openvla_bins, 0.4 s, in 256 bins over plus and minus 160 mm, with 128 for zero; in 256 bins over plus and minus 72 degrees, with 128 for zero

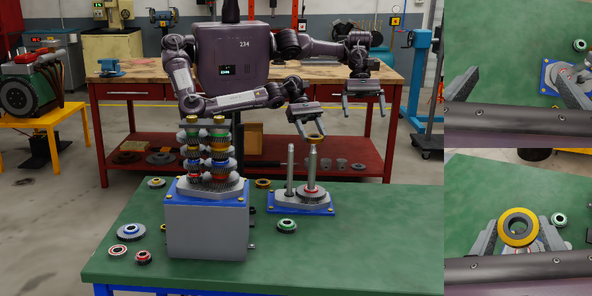R 297 -41 1393, 23 82 -52, -96 11 -25, 56. L 477 -116 1440, 0 93 -36, -100 1 3, 110. Base. Camera 719, -2 -93 -36

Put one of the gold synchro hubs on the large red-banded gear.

128 156 138 128 128 128 107 128 128 128 128 128 128 255 128 128 128
